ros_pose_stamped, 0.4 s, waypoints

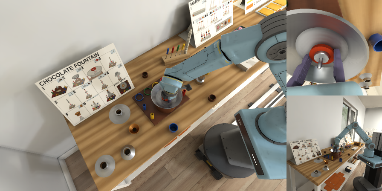R 553 -167 874, 0 -1 -100, -39 92 -1, 51. Camera 659 190 1555, 4 -50 -87, -100 4 -7
pose: {position: {x: 0.5533, y: -0.1668, z: 0.8742}, orientation: {x: -0.198, y: 0.980, z: -0.005, w: 0.001}}
gripper: {position: 0.0505}

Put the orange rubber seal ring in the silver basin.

pose: {position: {x: 0.5537, y: -0.1669, z: 0.8685}, orientation: {x: -0.198, y: 0.980, z: -0.005, w: 0.000}}
gripper: {position: 0.0411}
